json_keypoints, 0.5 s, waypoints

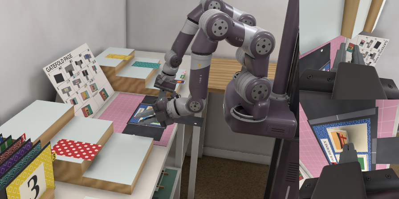R 443 -66 53, 23 0 -97, -97 0 -23, 0. L 449 268 129, 90 0 -43, 43 0 90, 17. Base. Camera 161 1339 713, 21 -89 -41, -97 -24 2
{"right": {"points": [415.6, -66.5, 169.9, 453.3, -66.4, 55.5, 433.5, -66.4, 50.8]}, "left": {"points": [340.8, 268.0, 180.7, 457.3, 268.0, 146.3, 441.3, 268.0, 112.6]}, "base": [0.0, 0.0, 0.000]}

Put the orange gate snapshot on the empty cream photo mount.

{"right": {"points": [410.3, -67.1, 151.7, 448.0, -67.0, 37.3, 428.2, -67.0, 32.6]}, "left": {"points": [341.0, 267.8, 180.6, 457.4, 267.9, 146.3, 441.5, 268.0, 112.5]}, "base": [-0.1, 0.1, 0.000]}
